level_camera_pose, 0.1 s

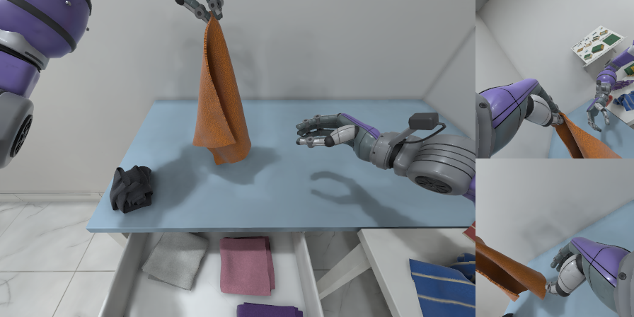R 142 275 340, -92 34 20, 23 5 97, 30, tips 15 24 124, 21 69 125, 4 70 125, -12 70 122. L -43 72 414, 62 79 1, -79 62 0, 0, tips 18 -38 126, 21 -53 126, 8 -50 126, -12 -47 121. Base. Head 0 46. Camera 1279, 0 72 70, 100 0 0
R535569335408534520523505597030t500500500i500500500m500500500r500500500 L489518353562579501421562500000t500500500i500500500m500500500r500500500 B500500500 E500500

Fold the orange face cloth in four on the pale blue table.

R532571334408534520523505597030 L489522353562579500421562500000t502461481i498523490m497511494r500499500 E500501
